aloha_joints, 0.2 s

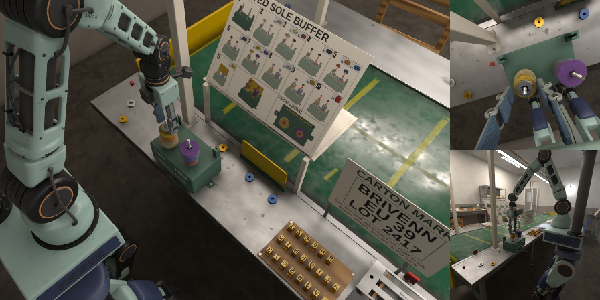R joints -7 21 11 125 -7 35 25, 401 110 189, 0 0 -100, -4 -100 0, 50. Torso joints 398. Base. Camera 36 -508 1060, 40 41 -82, 72 -70 0
[-0.116, 0.362, 0.195, 2.176, -0.117, 0.610, 0.429, 0.36, 0.398, 0.000, 0.000, 0.000]

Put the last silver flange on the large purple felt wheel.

[-0.113, 0.320, 0.205, 2.161, -0.101, 0.666, 0.423, 0.36, 0.398, 0.000, 0.000, 0.000]
